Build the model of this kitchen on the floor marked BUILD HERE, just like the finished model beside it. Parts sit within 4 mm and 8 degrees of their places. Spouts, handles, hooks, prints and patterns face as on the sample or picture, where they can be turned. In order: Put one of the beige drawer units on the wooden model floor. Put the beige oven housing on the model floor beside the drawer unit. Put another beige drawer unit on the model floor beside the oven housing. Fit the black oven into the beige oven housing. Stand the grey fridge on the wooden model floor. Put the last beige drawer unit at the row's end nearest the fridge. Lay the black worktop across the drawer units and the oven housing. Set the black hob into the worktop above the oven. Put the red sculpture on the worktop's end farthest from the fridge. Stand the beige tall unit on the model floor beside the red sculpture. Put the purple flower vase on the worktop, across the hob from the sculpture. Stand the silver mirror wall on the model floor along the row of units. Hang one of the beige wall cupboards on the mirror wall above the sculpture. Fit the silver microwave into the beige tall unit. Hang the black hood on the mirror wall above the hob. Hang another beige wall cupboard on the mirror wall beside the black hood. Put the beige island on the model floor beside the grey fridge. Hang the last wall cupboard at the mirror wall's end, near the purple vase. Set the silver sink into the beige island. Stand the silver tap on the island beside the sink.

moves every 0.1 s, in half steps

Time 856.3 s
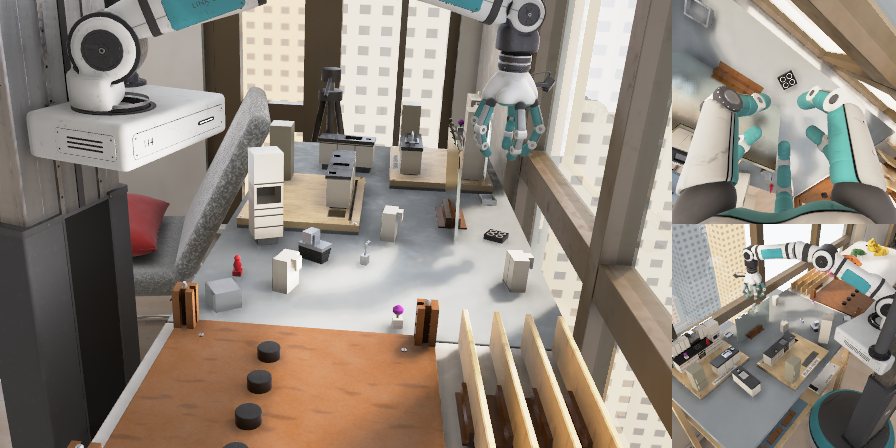C522 R585587566499600500455500410060t500461647i537488647m522531647r478531647l463488646e485507554

R508594492500524498500
R501602496
R499602498
R498592500
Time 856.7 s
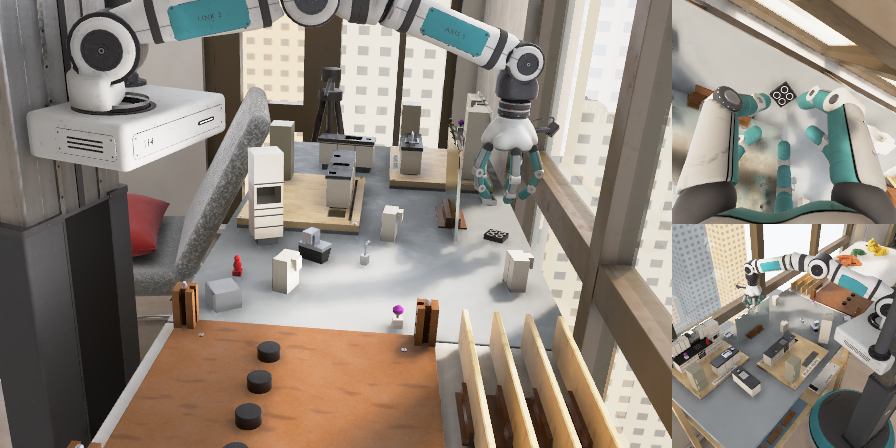C522 R587609565500600500446500416060t500461647i537488647m522531647r478531647l463488646e489519553

R498578500
R496554499
R496530499
R496510499
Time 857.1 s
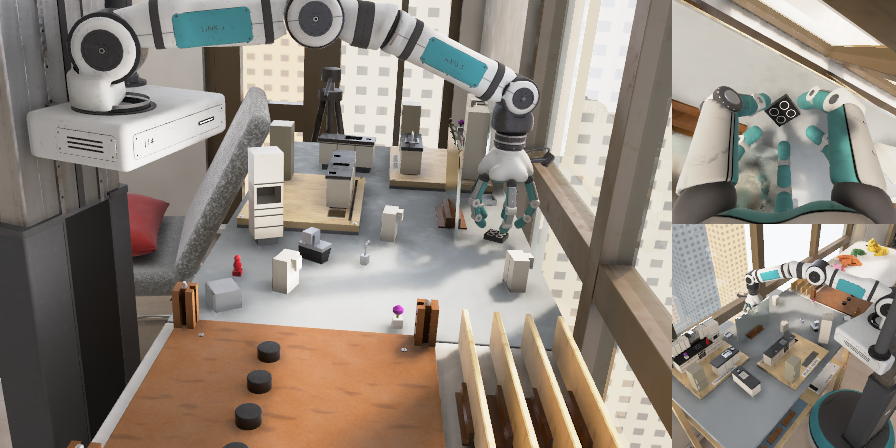C522 R587622565500600500446500416060t500461647i537488647m522531647r478531647l463488646e490526554

R496502499
hold
hold
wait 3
R496508499
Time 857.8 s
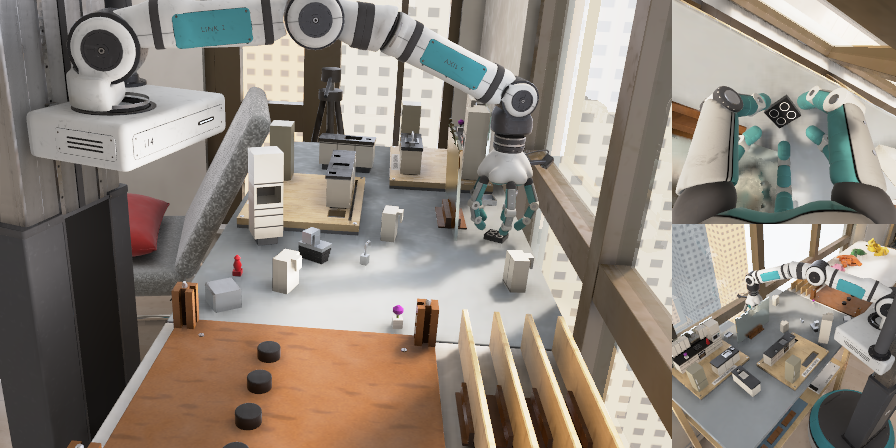C522 R587623565500600500446500416060t500461647i537488647m522531647r478531647l463488646e490526554

R494520499t500502500i498501500m499498500r501498500l501500500
R494526499t500505500i495502500m497495500r503495500l504501500
R494522499t500505500
R496512499t500505500i495501500l504501500
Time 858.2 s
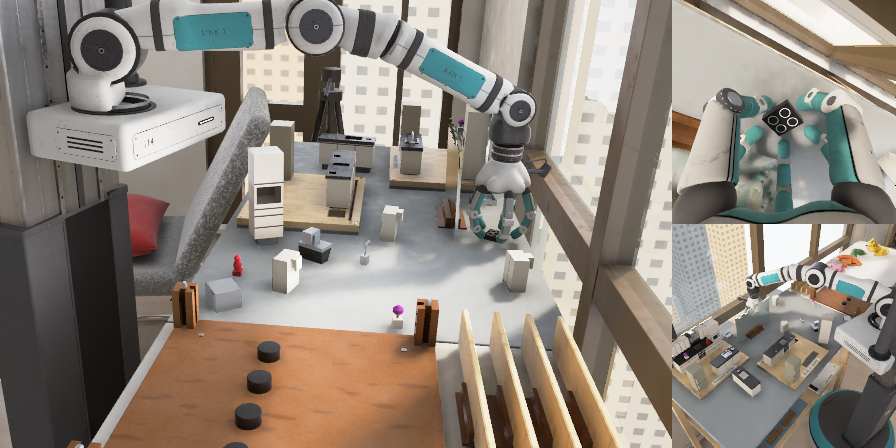C522 R586628565500600500446500416053t500465647i534489647m520527647r480527647l466489646e491529554

R496502499t500502499i497501499m498498499r502498499
Rt500505498i493502497m495494497r505494497l507502498
Rt500502500i498500500m498498500r502498500l501500500
Rt500503501i497501501m498497501r502497501l503501501
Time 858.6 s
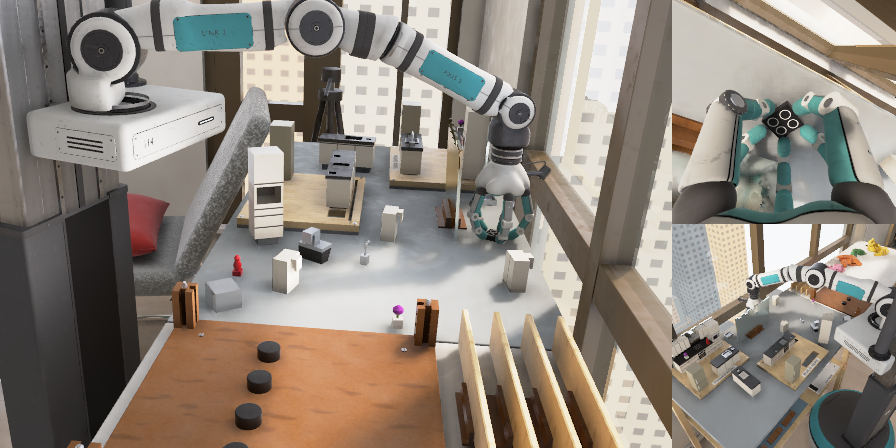C522 R586628565500600500446500416042t500470645i528491645m517523645r483523645l471490646e491530554

Rt500502501m499498501r501498501l502501501
Rt500504500i497501500l504501500
Rt500501500i499500500m499499500r501499500l501501500
Rt500504499i495502498m497496498r504495498l505502498
R496496499t500505498i492503497m495493497r505493497l507502497
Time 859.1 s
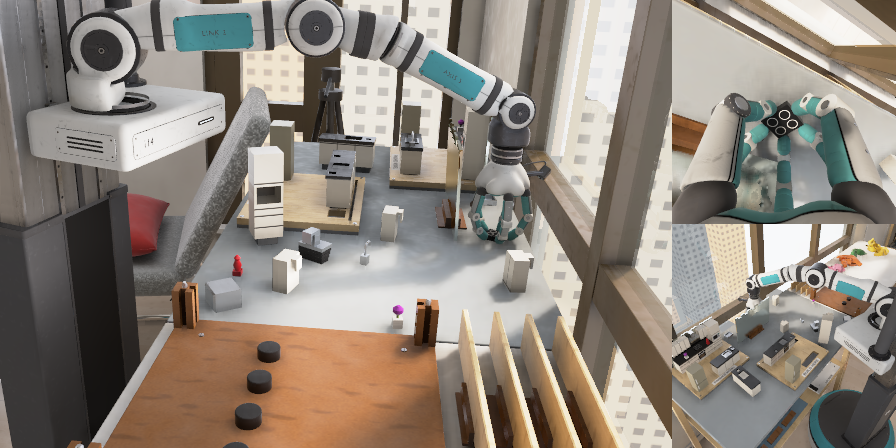C522 R586628565500600500446500416039t500472647i527491647m516522647r484522647l473491646e491530554

R496488499
R496478499t500506498
R496474499l506502498
R499474498
